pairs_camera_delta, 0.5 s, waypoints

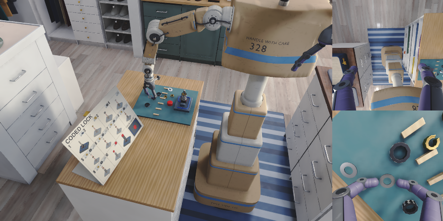R -105 -90 1586, 1 71 71, 63 54 -55, 33, tips 0 -25 130, 0 24 130. L 494 -130 759, 0 72 70, -97 -15 16, 126, tips 0 75 146, 0 -74 147. Base. Camera 1062, -1 -71 -70

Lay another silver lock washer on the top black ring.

R: position x=+0 y=+0 z=+0 rotation rx=+0.0 ry=-0.1 rz=+0.0 grip=-10 thumb thumb_x=+0 thumb_y=+5 thumb_z=+0 index index_x=+0 index_y=-5 index_z=+0 | L: position x=+0 y=+0 z=+0 rotation rx=+0.8 ry=+0.2 rz=-0.3 | base forward=+0 left=+0 turn_left=+0.1
